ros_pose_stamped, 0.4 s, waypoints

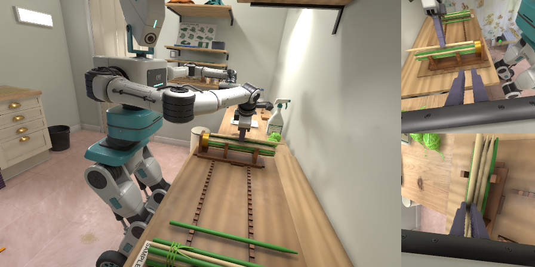R 547 30 134, 3 49 -87, 0 -87 -49, 11. L 441 282 217, -2 -82 -58, -100 3 0, 16. Base. Camera 495 -810 467, -16 91 -38, 98 20 8
right_pose: {position: {x: 0.5473, y: 0.0302, z: 0.1340}, orientation: {x: -0.967, y: 0.006, z: -0.016, w: 0.256}}
right_gripper: {position: 0.0111}
left_pose: {position: {x: 0.4410, y: 0.2823, z: 0.2171}, orientation: {x: 0.620, y: -0.635, z: 0.321, w: 0.330}}
left_gripper: {position: 0.0160}
base: {forward: 0.0000, left: 0.0000, turn_left: 0.000}

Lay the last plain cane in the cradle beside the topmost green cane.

right_pose: {position: {x: 0.5473, y: 0.0302, z: 0.1276}, orientation: {x: -0.966, y: 0.005, z: -0.018, w: 0.257}}
right_gripper: {position: 0.0085}
left_pose: {position: {x: 0.4408, y: 0.2822, z: 0.2173}, orientation: {x: 0.620, y: -0.635, z: 0.321, w: 0.330}}
base: {forward: -0.0001, left: 0.0000, turn_left: 0.000}
